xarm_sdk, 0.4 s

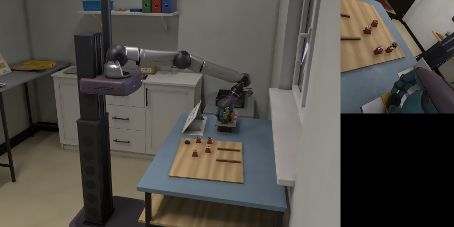R 617 129 80, 0 0 -100, -80 -60 0, 18, tips 14 31 124, 24 64 125, 6 64 125, -10 43 56, -22 42 51. Base. Camera 750 -1660 750, -22 91 -34, 97 24 1
arm.set_servo_cartesian([617.4, 129.3, 79.7, 180.0, -0.1, -53.0])
arm.set_gripper_position(160)
arm.move_thumb(14.0, 30.6, 124.0)
arm.move_index(23.9, 63.7, 125.1)
arm.move_middle(5.7, 63.5, 125.1)
arm.move_ring(-10.3, 42.9, 56.1)
arm.move_little(-22.0, 41.7, 51.2)
base.move(0.0, 0.0, 0.0)

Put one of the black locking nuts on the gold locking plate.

arm.set_servo_cartesian([617.8, 130.1, 79.7, 179.9, 0.0, -44.0])
arm.set_gripper_position(44)
arm.move_thumb(14.2, 29.5, 124.0)
arm.move_index(23.8, 64.8, 125.1)
arm.move_middle(5.7, 64.5, 125.1)
arm.move_ring(-10.4, 43.2, 56.0)
arm.move_little(-21.6, 41.7, 51.1)
base.move(0.0, 0.1, 0.0)
